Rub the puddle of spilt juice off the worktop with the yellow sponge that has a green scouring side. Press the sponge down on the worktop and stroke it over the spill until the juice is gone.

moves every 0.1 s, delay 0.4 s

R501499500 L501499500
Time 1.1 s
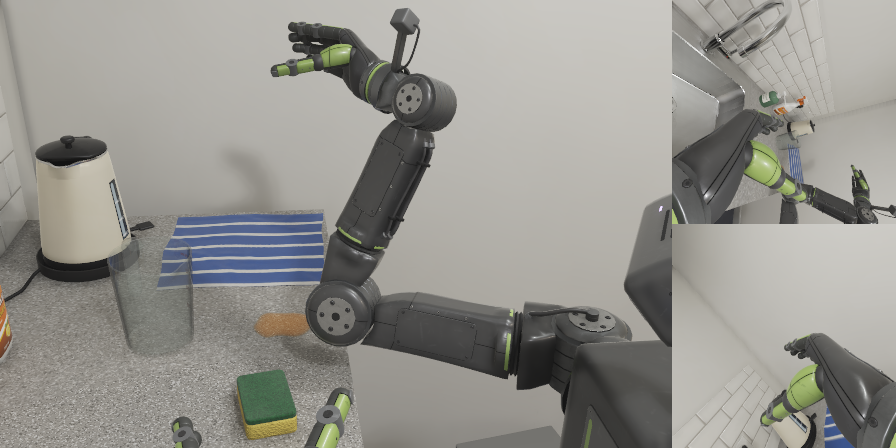C526 R483555501401501516515473595096t515488623i521606624m504606625r487607622l472604602e503633458 L487588349500486599596471496096t515512623i521394624m504394625r487393622l472396602e539651267

hold
R500497498502499500500
R499494495505498500500e501500503
R497492491508498499500e502502507
R495490487511497498500e503504511
R492489483514495497500e504503513
R489489479516494497500e506503517
R487491475519493496500e507505519
R484494471521491494500e508505520
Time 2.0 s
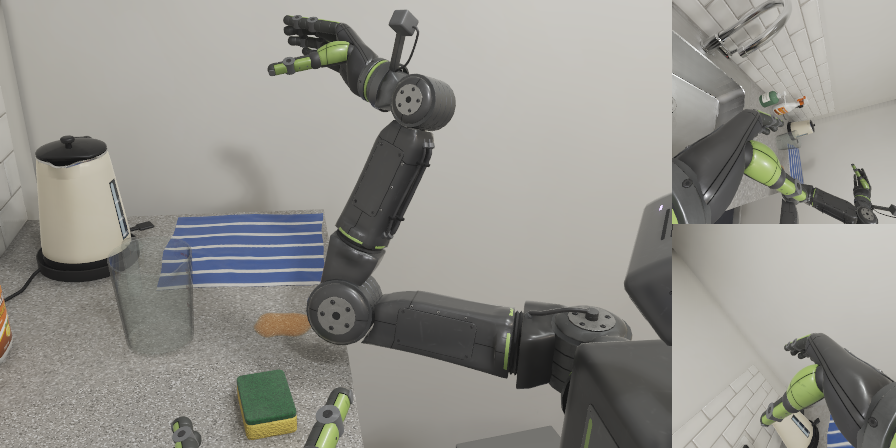C526 R482553499401501514512465593096t515488623i521606624m504606625r487607622l472604602e503633460 L487588349500486599596471496096t515512623i521394624m504394625r487393622l472396602e539651267

R482498466523490493500e510504522
R480503463524489492500e511506524
R478511461524487491500e513508525
R477520460524485489500e516506527
R476529460524484487500e518506528
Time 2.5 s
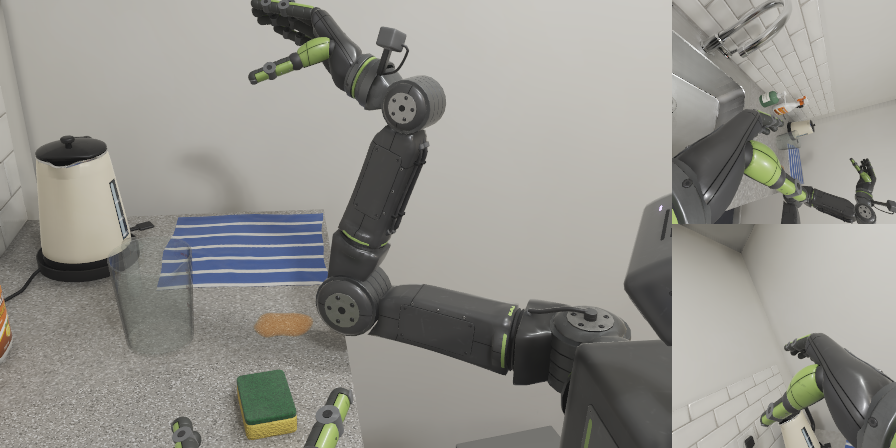C526 R474549485400508502496435576096t515488623i521606624m504606625r487607622l472604602e506635469 L487588349500486599596471496096t515512623i521394624m504394625r487393622l472396602e539651267

R477537462523484485500e519504527
R480546465520483483500e520505526
R484552469518481482500e523504527
R488558473515481481500e525504527
R493561479512481480500e526501525
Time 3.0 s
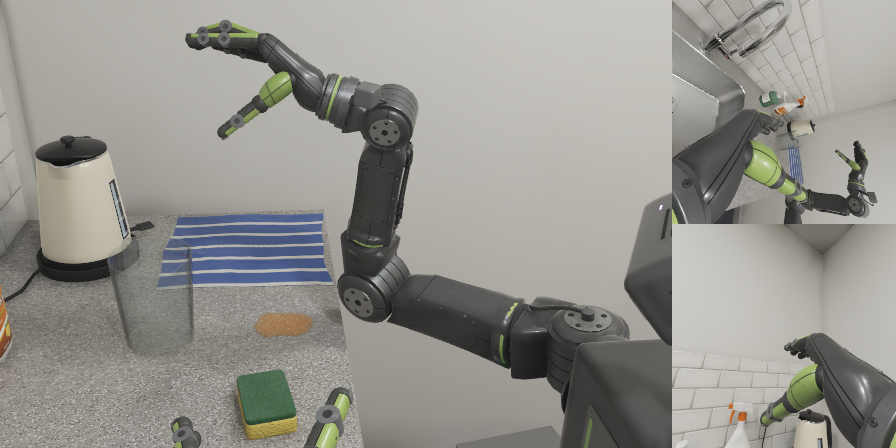C526 R461560463406532486465414536096t515488623i521606624m504606625r487607622l472604602e514638483 L487588349500486599596471496096t515512623i521394624m504394625r487393622l472396602e539651267

R499563484508482479500e526503523
R505560489505483479500e527501522
R509559493502484479500e527501520
R513552497498486480500e527498518
R516547500496488480500e526497516
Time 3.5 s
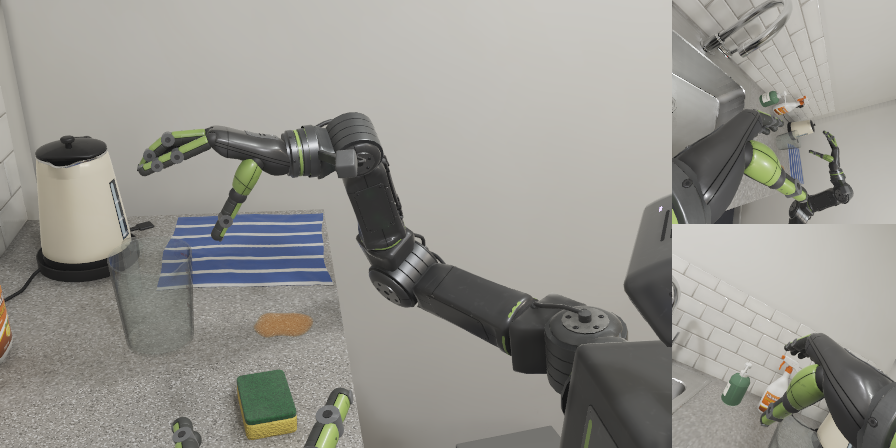C526 R454592448432567472431428495096t515488623i521606624m504606625r487607622l472604602e527640496 L487588349500486599596471496096t515512623i521394624m504394625r487393622l472396602e539651267

R517542502494490482500e527497515
R518536503492492483500e524498512
R518529505491494484500e523497511
R516523506491496486500e521496509
R514518506492497489500e518497507
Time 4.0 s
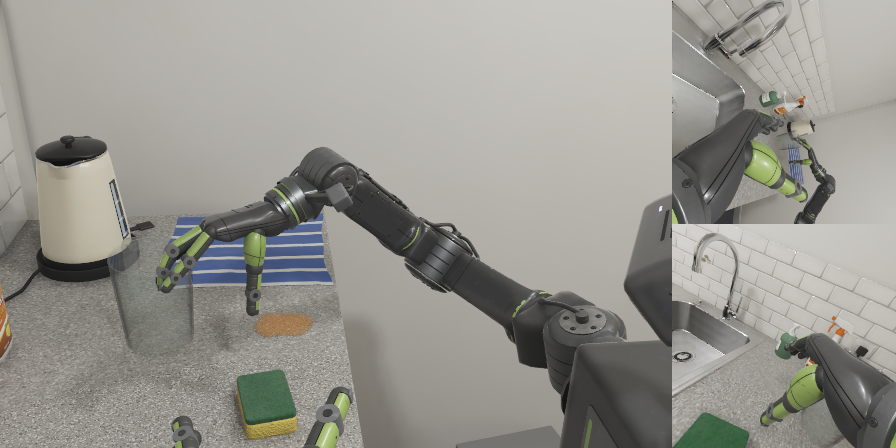C526 R461622445470585457413457475096t515488623i521606624m504606625r487607622l472604602e541640507 L487588349500486599596471496096t515512623i521394624m504394625r487393622l472396602e539651267

R512514505492498490500e516497507
R510511505492499492500
R508508505494500494500
R506505504496500495500
R504502502497500496500
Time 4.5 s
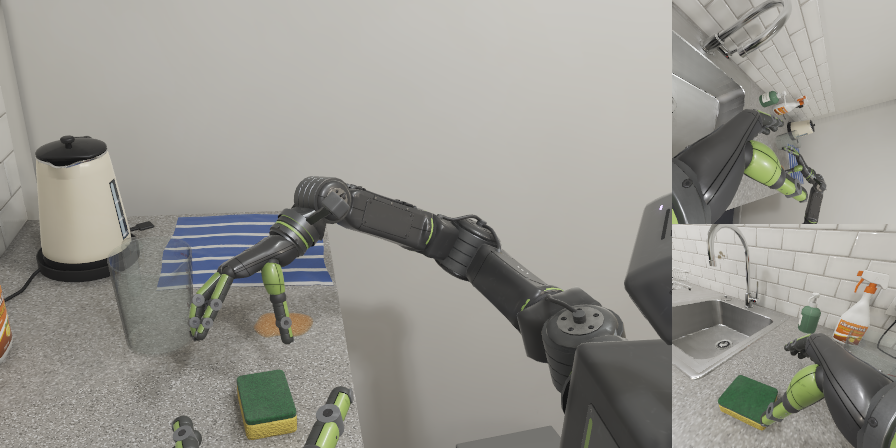C526 R470636448496581442407475472096t515488623i521606624m504606625r487607622l472604602e554638512 L487588349500486599596471496096t515512623i521394624m504394625r487393622l472396602e539651267

hold
R502500500
hold
R501499499
hold
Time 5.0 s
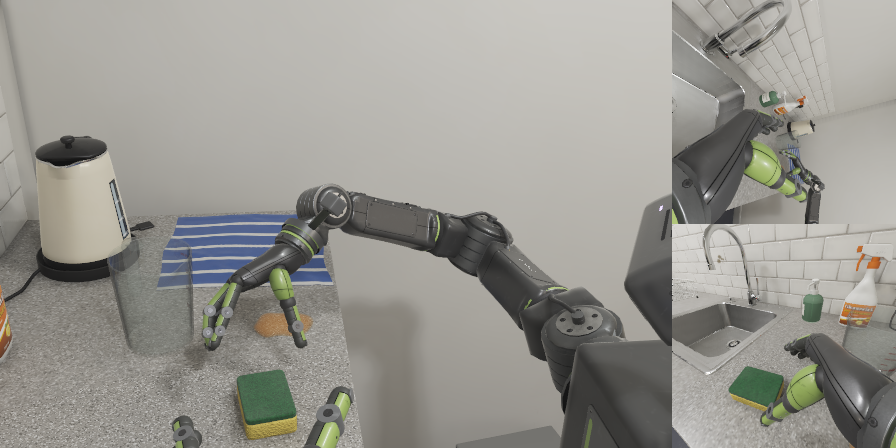C526 R474639450504575434405482474096t515488623i521606624m504606625r487607622l472604602e559637513 L487588349500486599596471496096t515512623i521394624m504394625r487393622l472396602e539651267

R502500495t500505501i500495501m500495500r500495500l500497502
R505504487
R507509480i500493501m500495500r500495500l500497502
R509514476500501500500t500505500m500495500r500495500l500496502
R508517477t500505501i500498500m500499500
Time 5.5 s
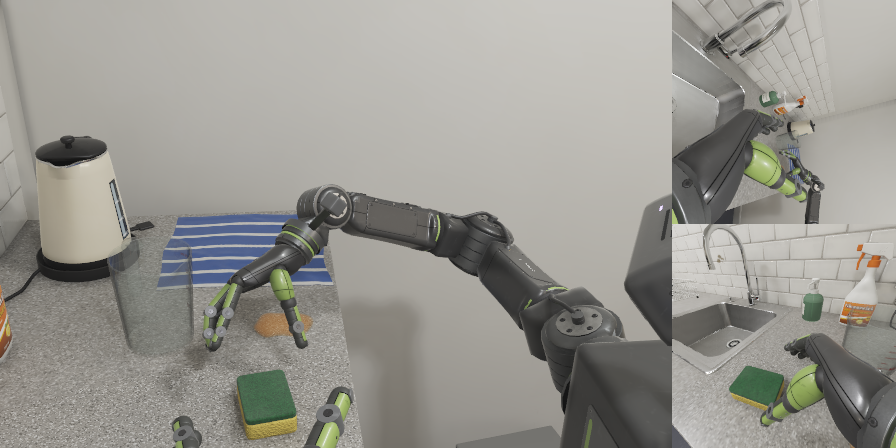C526 R474640449504575434405482474096t515488623i521606624m504606625r487607622l472604602e559637514 L487588349500486599596471496096t515512623i521394624m504394625r487393622l472396602e539651267

R506518481t500512502i500496501m500497500
R505515487t500504501i500499500m500499500
R503511492t500508501i500496501m500497500
R502507496t500495499i500501499m500499500
hold
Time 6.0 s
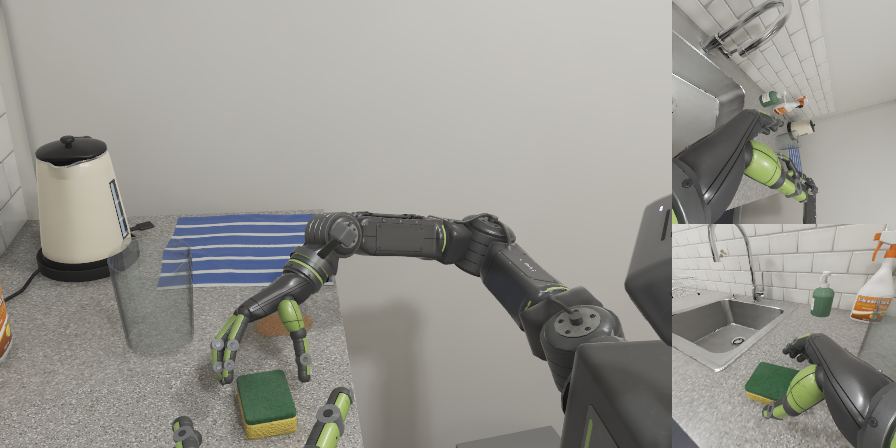C526 R477647439503575434405482475086t515497625i521597626m504599625r488598622l472598605e560638514 L487588349500486599596471496096t515512623i521394624m504394625r487393622l472396602e539651267

R501500499
hold
Ri500501500
hold
hold
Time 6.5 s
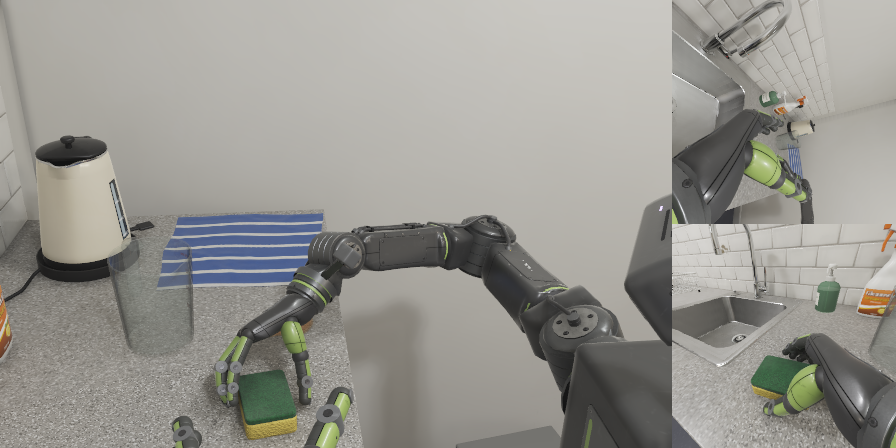C526 R478652436503575434405482475083t515499625i521596625m504597625r488598622l472598606e561638514 L487588349500486599596471496096t515512623i521394624m504394625r487393622l472396602e539651267

R501498499
hold
hold
hold
Rt500509500i500489500m500489500r500490500l501495502
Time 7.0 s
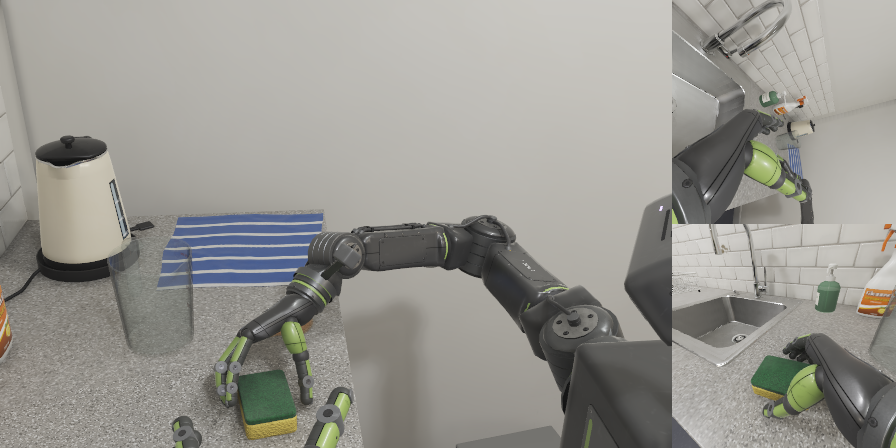C526 R478652436503575434405482475085t515497625i521597625m504597625r488598622l472598606e561638514 L487588349500486599596471496096t515512623i521394624m504394625r487393622l472396602e539651267

Rt500511500i500487500m500488500r500488500l501493503
Ri500488500m500488500r500488500
Rt500509499m500490500r500489500l500490502
Rt500508500i500495500m500495500r500495500l500493501
Rt500503500i500495500m500495500r500495500l500495500
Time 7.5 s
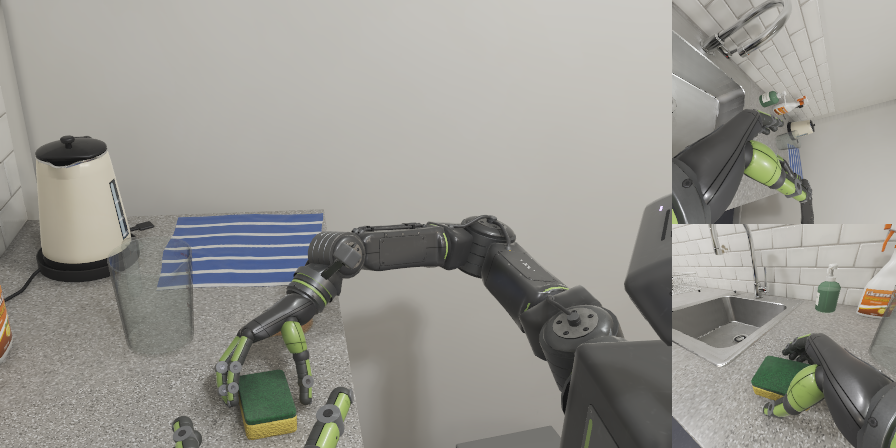C526 R478651436503575434405482475074t515502625i521591625m504592625r488592622l472596607e561638514 L487588349500486599596471496096t515512623i521394624m504394625r487393622l472396602e539651267

Rt500504500l500496500
Ri500497500
hold
Rt499502500i500499500r500495500l500495500
Rt500508499i500495499m500497499r500494500l500494500
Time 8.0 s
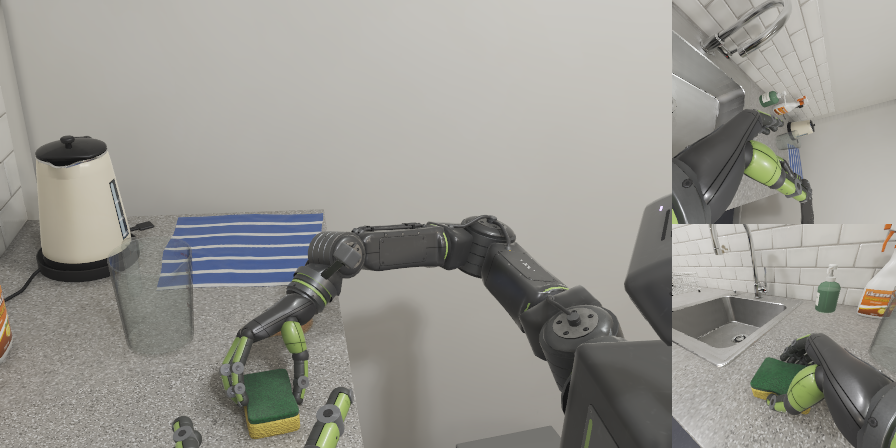C526 R478651436503575434405482475056t516510625i521581625m504581626r488581622l473585609e561638514 L487588349500486599596471496096t515512623i521394624m504394625r487393622l472396602e539651267

Rt500515498i500492499m500495499
Rt500519498i500490499m500494499r500496500
Rt500516498r500495500l500497500
Rt499510499m500495500r500494500l500495500
Rt499505499i500496500r500493499l500495500
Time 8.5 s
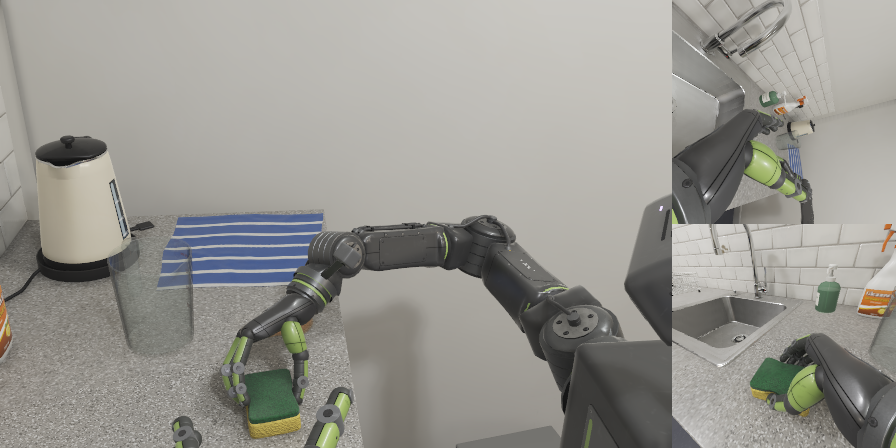C526 R478651436503575434405482475051t516512624i521578625m504579625r487577622l473577609e561638514 L487588349500486599596471496096t515512623i521394624m504394625r487393622l472396602e539651267

Rt498503500i500497500r500493499l500495500
Rt498503500i500498500m500497500
Rt498503500
R502495501500501500500i500499500l500498500
R503487506500503500500t498504499
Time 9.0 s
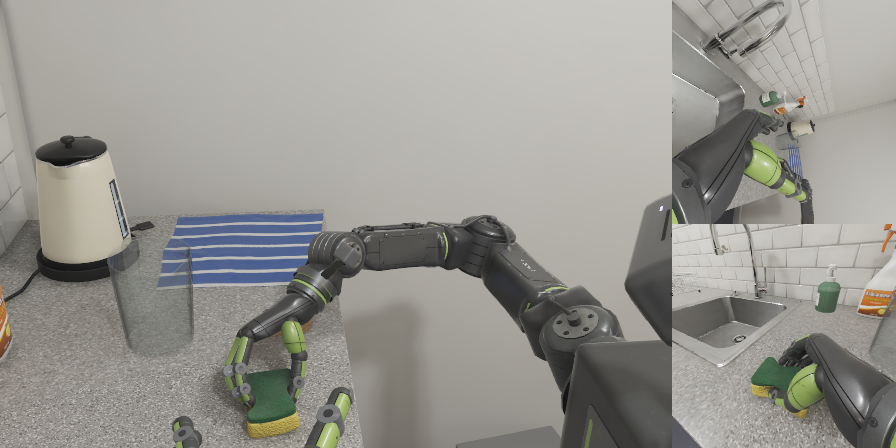C526 R478651436503575434405482475039t517519624i521573625m504574625r487573622l472573609e561638514 L487588349500486599596471496096t515512623i521394624m504394625r487393622l472396602e539651267

R505480516500506501500m500499500
R508477530500509502500t499504500
R511480540500511502500i500499500
R513485545500511501500
R513491547501511501500e543488501
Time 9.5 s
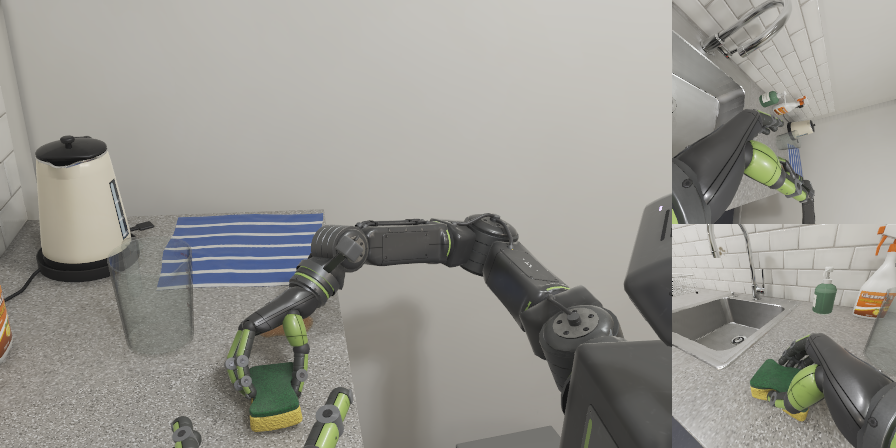C526 R478648438501575434404482478043t516514625i521573625m504572625r487570622l472570609e562638514 L487588349500486599596471496096t515512623i521394624m504394625r487393622l472396602e539651267

R512495548501511502500
R512499547500511502500
R512504547500511501500
R512508543501511501500
R510512536501509501500
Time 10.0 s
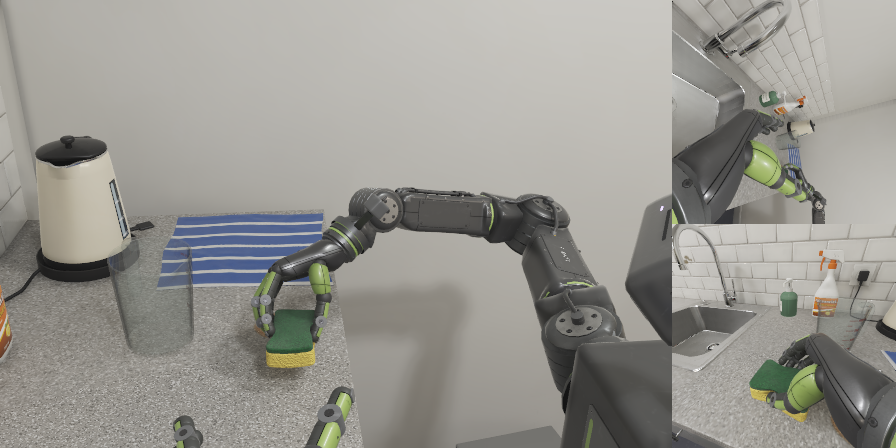C526 R484640460485575436402479497045t517513625i521574625m504573626r487570622l472570609e582630516 L488588349500486599596471496096t515512623i521394624m504394625r487393622l472396602e539651267

R507514526500507501500
R504515515500505500500
R502512506501504500500
R500506501
hold
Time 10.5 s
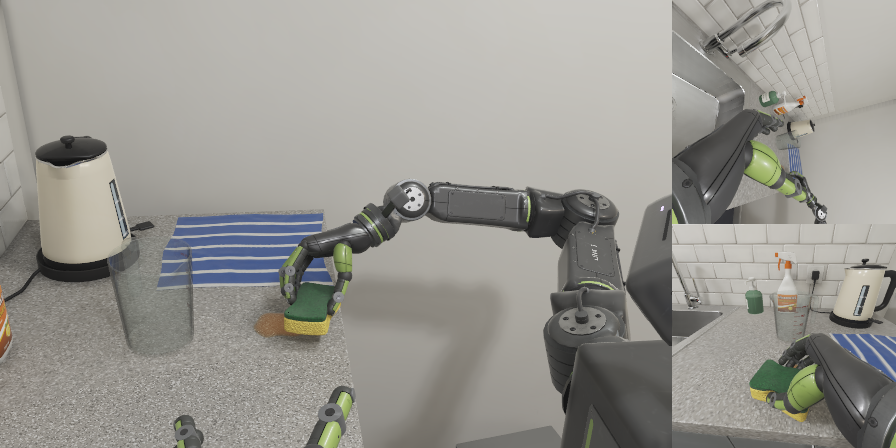C526 R490644483472575440404476516045t517513625i521574625m504573626r487570622l472570609e600626513 L488588350500486599596471496096t515512623i521394624m504394625r487393622l472396602e539651267

hold
hold
hold
hold
R499499498
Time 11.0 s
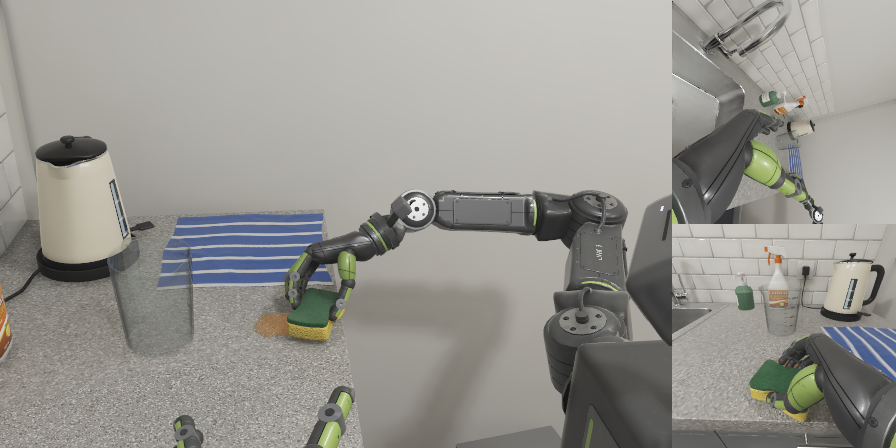C526 R491649486469575442405476520045t517513625i521574625m504573626r487570622l472570609e603626511 L488588350500486599596471496096t515512623i521394624m504394625r487393622l472396602e539651267

hold
hold
hold
R500507499
R499514499
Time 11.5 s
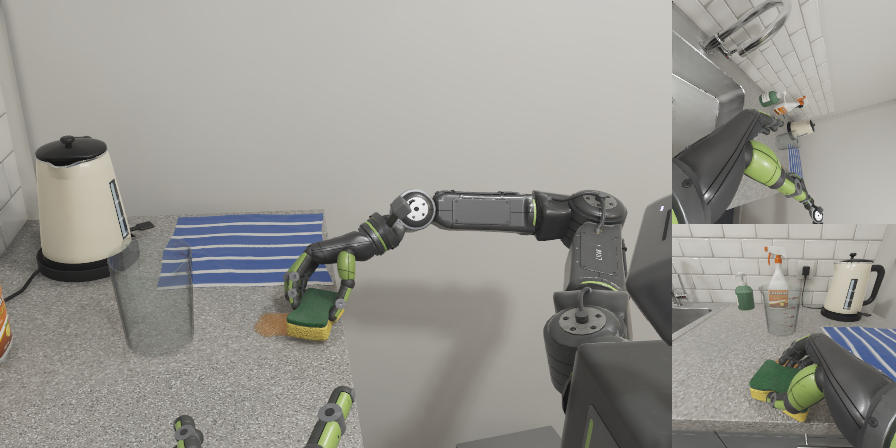C526 R490649486469575442405476520045t517513625i521574625m504573626r487570622l472570609e603626512 L488588350500487599596471496096t515512623i521394624m504394625r487393622l472396602e539651267

R491510499
R480504499t498506499
R465503500
R455503502
R454502502
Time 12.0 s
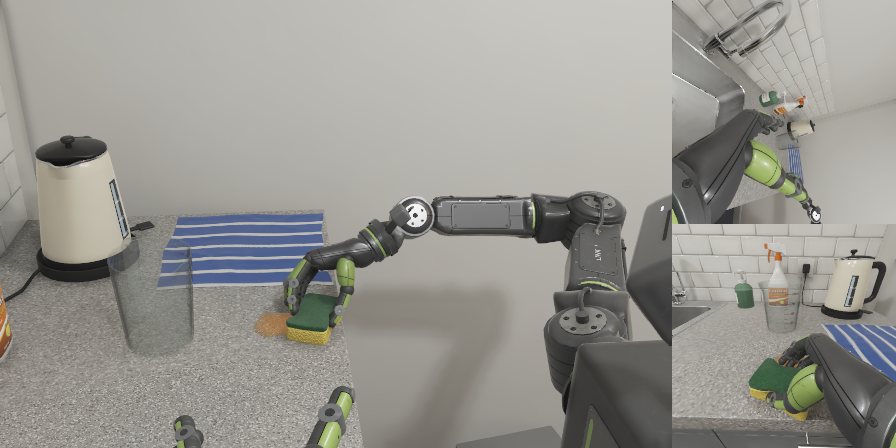C526 R490652486468575442405476520045t518512625i521574625m504573626r487570622l472570609e603627512 L488588349500486599596471496096t515512623i521394624m504394625r487393622l472396602e539651267

R460502501500500500500
R477502500
R496502498
R518501496
R534501494
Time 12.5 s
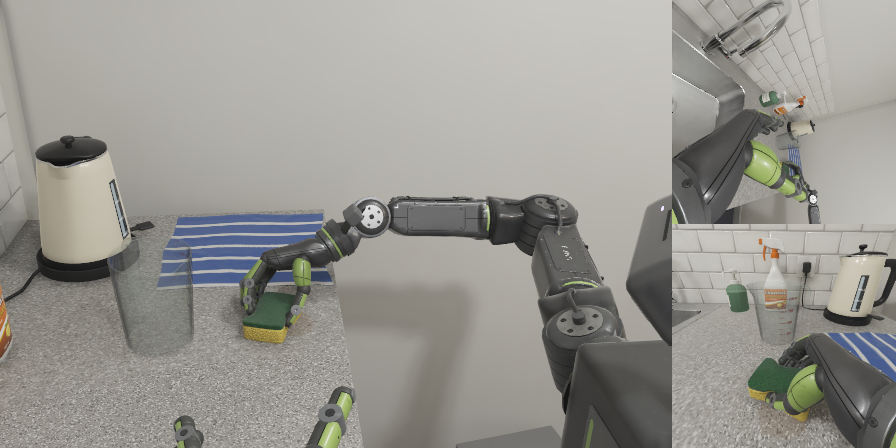C526 R471652488469575442405476520046t518512625i521574625m504573626r487569622l472570609e586630515 L488588349500487599596471496096t515512623i521394624m504394625r487393622l472396602e539651267

R544501492
R546501491
R537501493
R522501495
R499502499
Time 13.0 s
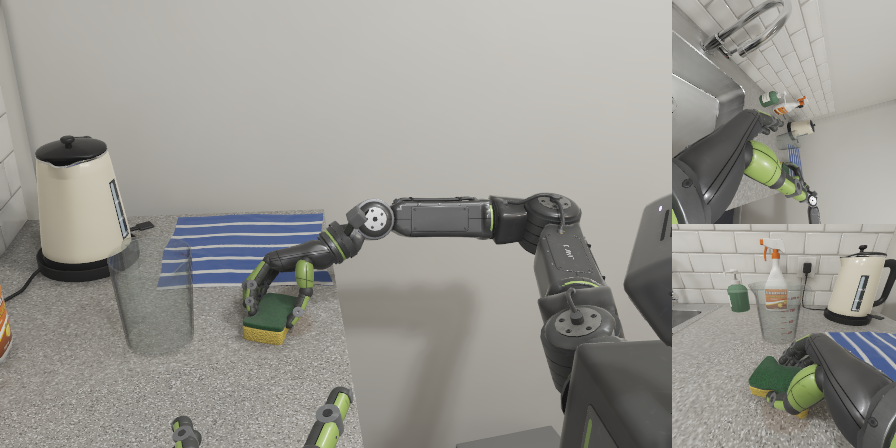C526 R476652486468575442405476520045t518513624i521574625m504573626r487570622l472570609e587629515 L487588349500486599596471496096t515512623i521394624m504394625r487393622l472396602e539651267

R480502502
R464501505
R455501508
R456502508
R465502507
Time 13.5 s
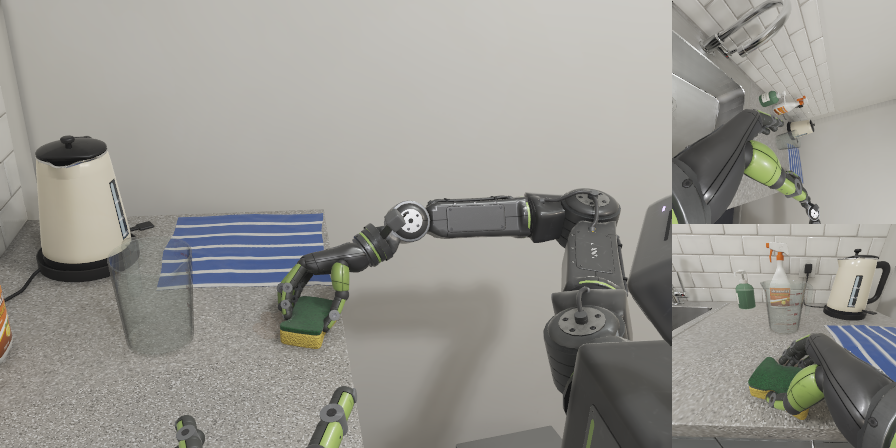C526 R487652484468575442405475520046t518513624i521574625m504573626r487570622l472570609e601626512 L488588349500486599596471496096t515512623i521394624m504394625r487393622l472396602e539651267

R484501505
R503501503
R523501500
R539501498
R547501497e547492493
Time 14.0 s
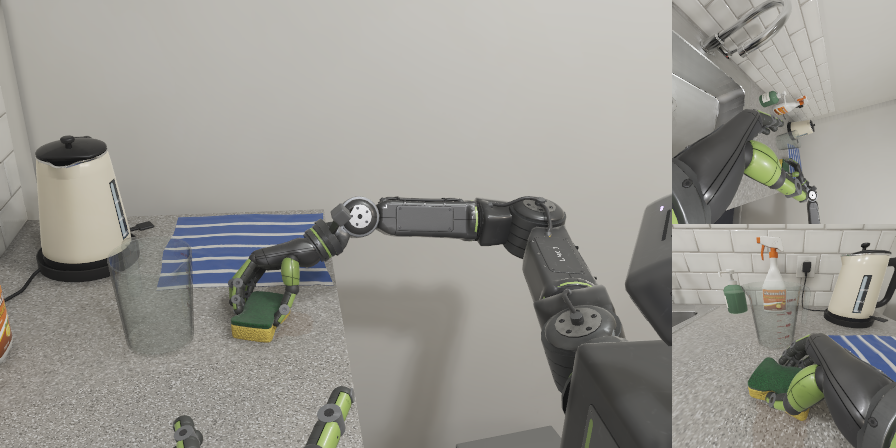C526 R467652488469575441405476520046t518512624i521574625m504573626r487570622l472570609e581631516 L488588349500487599596471496096t515512623i521394624m504394625r487393622l472396602e539651267

R545501496e544498492
R533501498e530500493
R516501500e515500496
R494502503e493502502
R476501506e476501506
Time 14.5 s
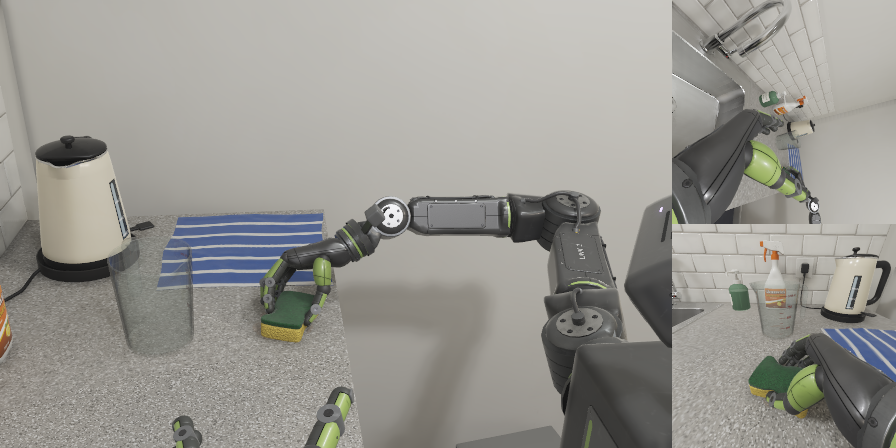C526 R483652488468575442405475521045t518513624i521574625m504573626r487570622l472570609e594627514 L488588349500486599596471496096t515512623i521394624m504394625r487393622l472396602e539651267

R461501509e462504508
R454502509
R458501507
R468501504
R488501500
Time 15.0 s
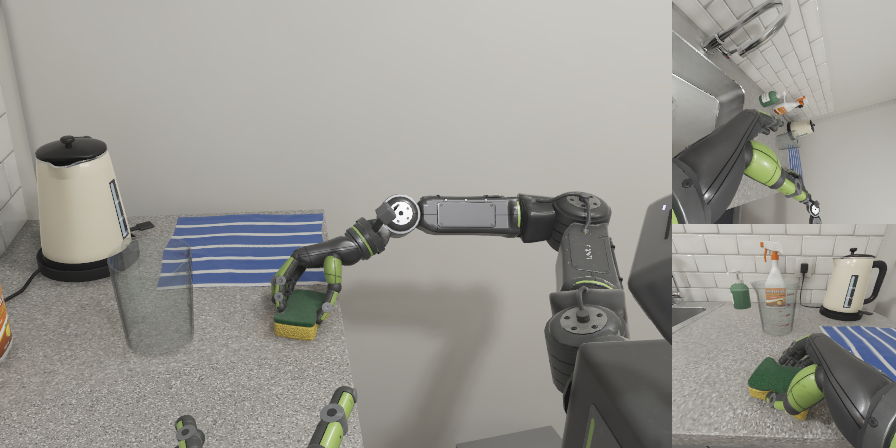C526 R483652490469575442405476520046t518513624i521574625m504573626r487570622l472570609e598628513 L488588349500486599596471496096t515512623i521394624m504394625r487393622l472396602e539651267

R509501498
R528501495
R541501492
R546501492
R543501492
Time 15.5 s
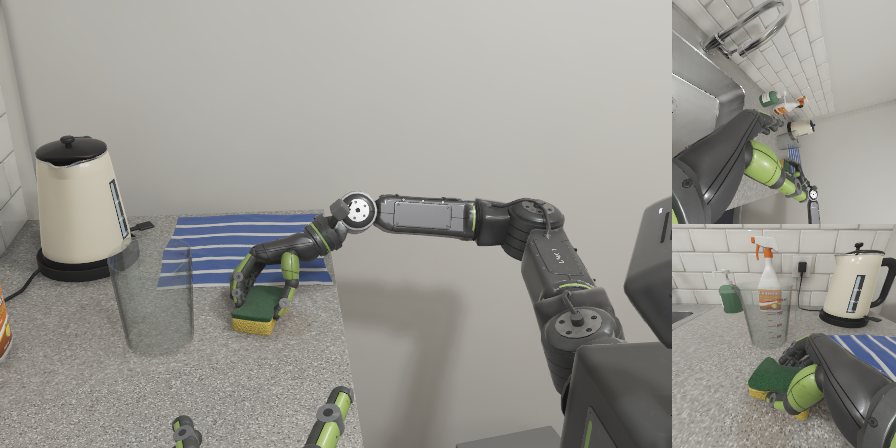C526 R469652493469575442405476520046t518513624i521574625m504573626r487570622l472570609e581632516 L487588350500487599596471496096t515512623i521394624m504394625r487393622l472396602e538651267

R528501494
R509501496
R487501498
R470502500
R457502502
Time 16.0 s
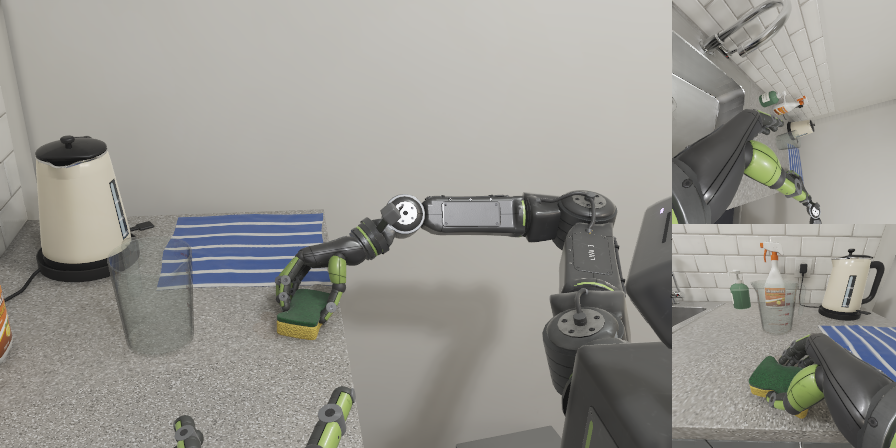C526 R488652489468575442405475521045t518513624i521574625m504573626r487570622l472570609e600627513 L488588349500486599596471496096t515512623i521394624m504394625r487393622l472396602e538651267

R452501502
R460502501
R472502499
R485501499
hold
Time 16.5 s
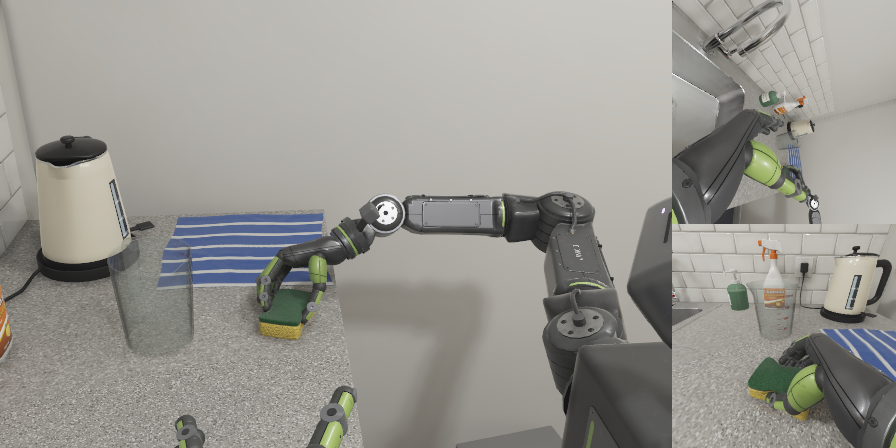C526 R476652490469575442405476520046t518512624i521574625m504573626r487570622l472570609e592628514 L488588349500486599596471496096t515512623i521394624m504394625r487393622l472396602e538651267

hold
hold
R500491494500498500500
R501481487500495499500
R504476473500492499500
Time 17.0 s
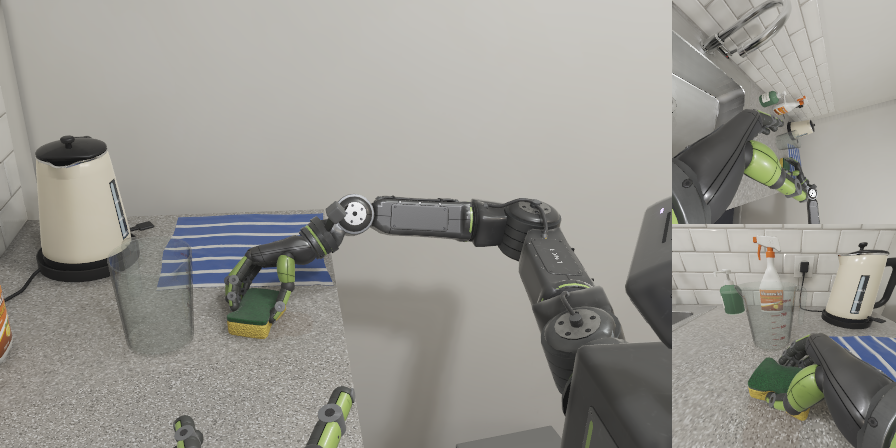C526 R466652491469575442405476520046t518512624i521574625m504573626r487569622l472570609e579632516 L488588349500486599596471496096t515512623i521394624m504394625r487393622l472396602e538651267

R508477459500490499500
R510482450500489499500
R511488447500488499500
R511494447499488498500
R510498447499489498500
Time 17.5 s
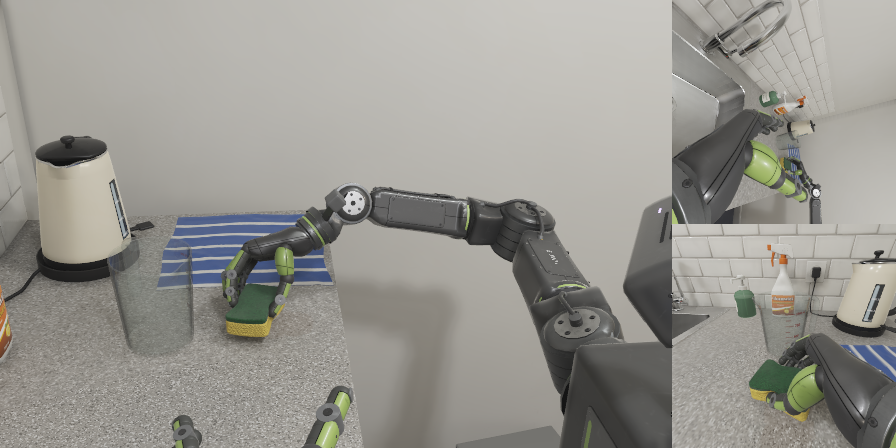C526 R468645482475575439403477512046t517512624i521574625m504573626r487570622l472570609e577632516 L487588350500487599596471496096t515512623i521394624m504394625r487393622l472396602e538651267

R510503447499489499500
R511508449500489499500e481504497
R509513457500490499500e482504497
R507516466499491499500e486505498
R505517479499494499500e491505498
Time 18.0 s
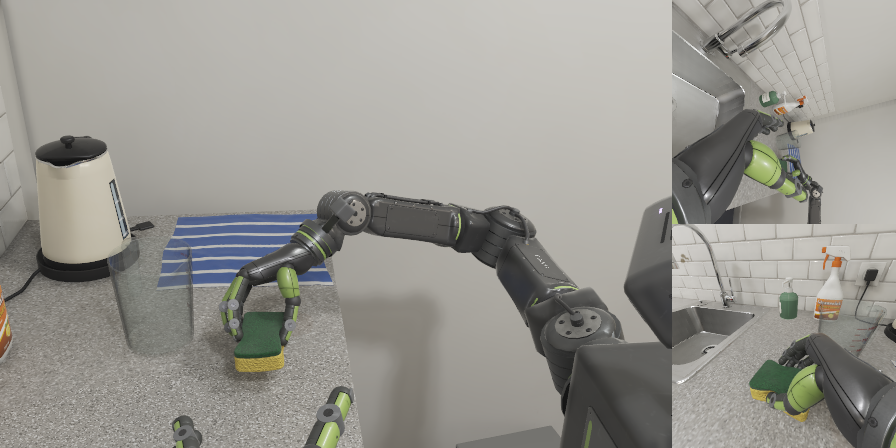C526 R473642454490575435402480491046t517512624i521574625m504573626r487570622l472570609e569635515 L487588350500486599596471496096t515512623i521394624m504394625r487393622l472396602e538651267

R503513490500496499500e496503500
R501507496e497500501
hold
R501500500
hold
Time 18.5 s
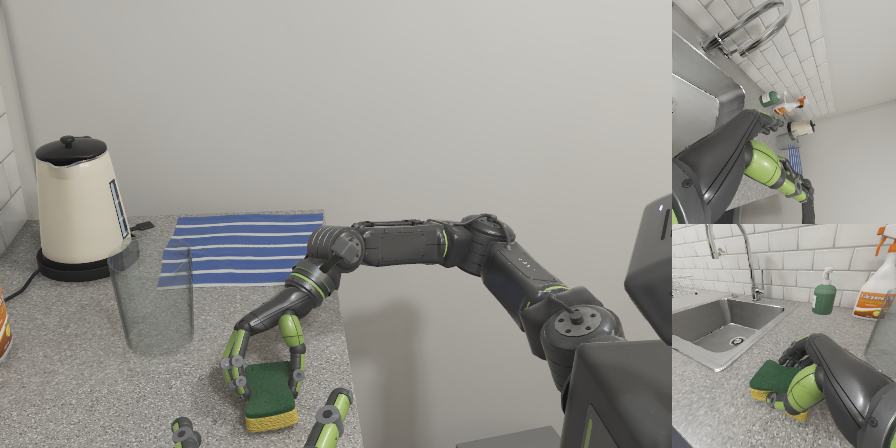C526 R477650436502575434404482476046t517512624i521574625m504573626r487570622l472570609e560638514 L487588349500486599596471496096t515512623i521394624m504394625r487393622l472396602e539651267

hold
hold
Rt498503500i500502500m500502500r500501501l500503500
Rt498492501i500513502m500514501r500514502l500512500
R501498499t498480500i500525501m500523502r501524502l499528496
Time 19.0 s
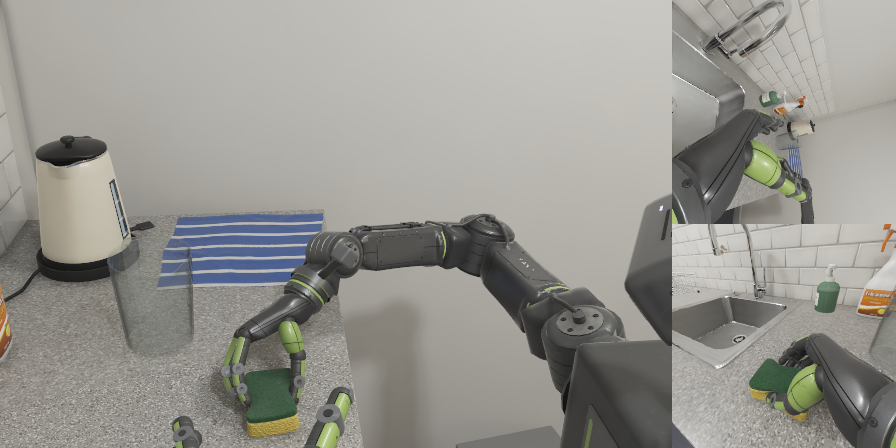C526 R477651436503575434405482475046t517512624i521574625m504573626r487570622l472570609e560638514 L487588349500486599596471496096t515512623i521394624m504394625r487393622l472396602e539651267

Rt499479498i500527498m500527500r501524500l500526495
Rt500483497i500517497m500521498r501519498l501518494
Rt500493498i500508498r500515497l501509496
Rl500506497
Rl500503499
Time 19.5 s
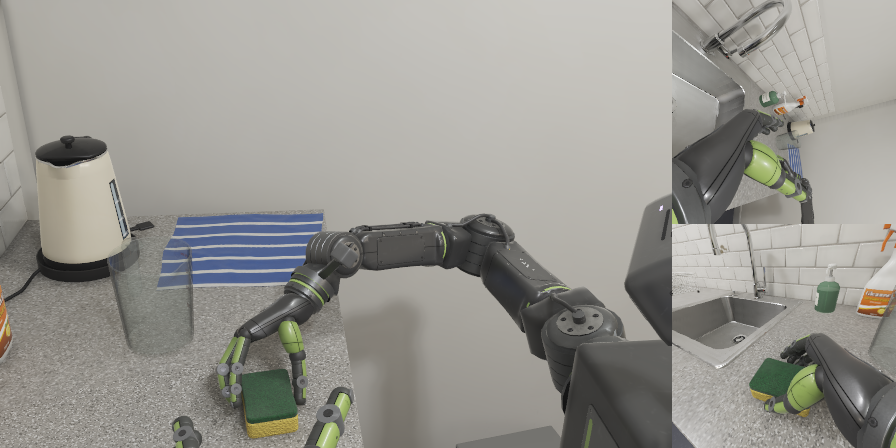C526 R477651436503575434405482475078t515499625i521593627m504590628r487588624l471590608e560638514 L487588349500486599596471496096t515512623i521394624m504394625r487393622l472396602e539651267

Rl500501499
hold
hold
Rl501499501
hold
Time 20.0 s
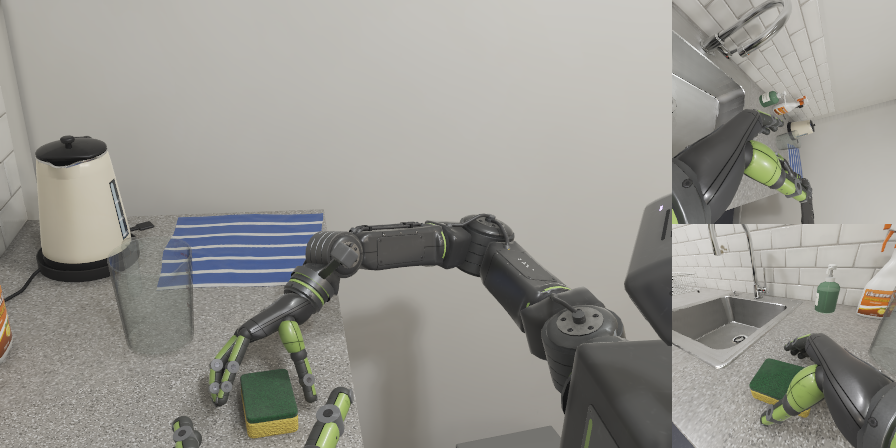C526 R477651436503575434405482475096t515488623i521606624m504606625r488607621l472604602e560638514 L487588349500486599596471496096t515512623i521394624m504394625r487393622l472396602e539651267

Rl500499501
Rl500501500
hold
hold
hold
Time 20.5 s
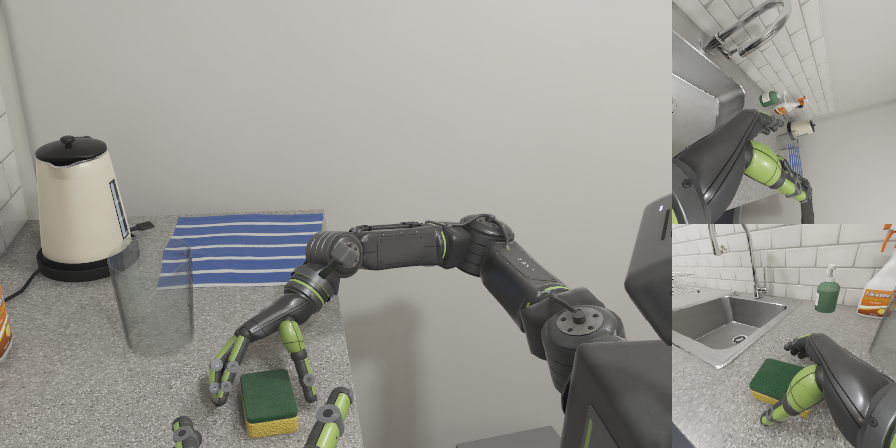C526 R477651436503575434405482475096t515488623i521606624m504607625r488607621l472603603e560638514 L487588349500486599596471496096t515512623i521394624m504394625r487393622l472396602e539651267

hold
hold
hold
hold
hold
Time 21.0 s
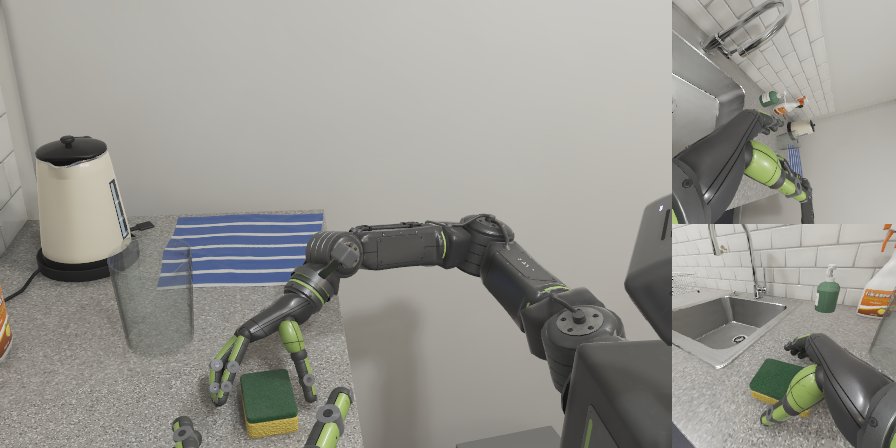C526 R477651436503575434405482475096t515488623i521606624m504607625r488607621l472603603e560638514 L487588349500486599596471496096t515512623i521394624m504394625r487393622l472396602e539651267

hold
R500498500
R500497500
R501492500
R501485502
